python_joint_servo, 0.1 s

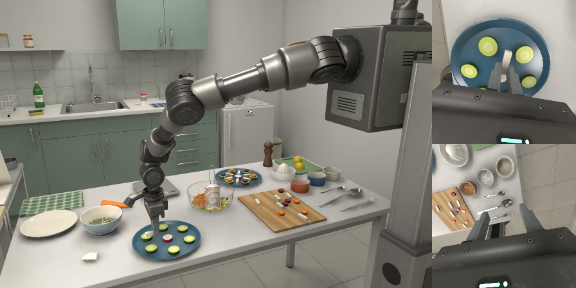R joints 111 35 -117 110 -71 11 -14, 500 -259 372, 0 0 -100, -3 -100 0, 60. L joints 54 68 -108 61 -38 10 0, 349 675 54, 0 0 -100, 100 -1 0, 12. Torso joints 896. Base. Camera -655 866 665, 88 -37 -29, -39 -92 -1
right.servo_j([1.941, 0.603, -2.040, 1.928, -1.231, 0.197, -0.253])
right.gripper.move(0.060)
left.servo_j([0.949, 1.179, -1.884, 1.059, -0.662, 0.178, 0.002])
left.gripper.move(0.012)
torso.move(0.896)
base.move(0.000, 0.000, 0.000)

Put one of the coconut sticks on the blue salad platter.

left.gripper.move(0.010)
